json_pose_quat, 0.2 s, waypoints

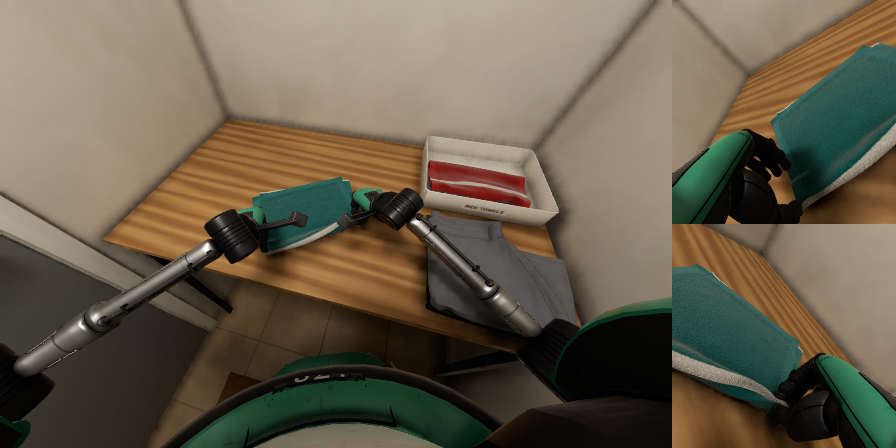R 479 -138 36, 14 4 -99, 97 19 14, 0, tips 18 43 123, 21 60 127, 4 56 126, -12 50 122, -27 51 109. L 421 112 67, 7 3 -100, -98 -20 -7, 37, tips 15 -21 124, 21 -73 125, 4 -73 125, -13 -73 121, -28 -75 109. Base. Head -7 49. Camera 101 -31 529, 59 -7 -80, -12 -99 -1
{"right": {"position": [0.479, -0.138, 0.036], "rotation": [0.041, 0.633, 0.770, 0.059], "gripper": 0.000, "thumb": [0.018, 0.043, 0.123], "index": [0.021, 0.060, 0.127], "middle": [0.004, 0.056, 0.126], "ring": [-0.012, 0.050, 0.122], "little": [-0.027, 0.051, 0.109]}, "left": {"position": [0.421, 0.112, 0.067], "rotation": [0.033, -0.774, 0.632, -0.019], "gripper": 0.037, "thumb": [0.015, -0.021, 0.124], "index": [0.021, -0.073, 0.125], "middle": [0.004, -0.073, 0.125], "ring": [-0.013, -0.073, 0.121], "little": [-0.028, -0.075, 0.109]}, "base": [0.000, 0.000, 0.000], "head": [-0.119, 0.851]}

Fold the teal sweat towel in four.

{"right": {"position": [0.479, -0.138, 0.035], "rotation": [0.040, 0.634, 0.770, 0.058], "thumb": [0.021, 0.079, 0.102], "index": [0.020, 0.033, 0.114], "middle": [0.005, 0.044, 0.120]}, "left": {"position": [0.420, 0.112, 0.070], "rotation": [0.032, -0.774, 0.631, -0.018], "ring": [-0.013, -0.074, 0.121]}}
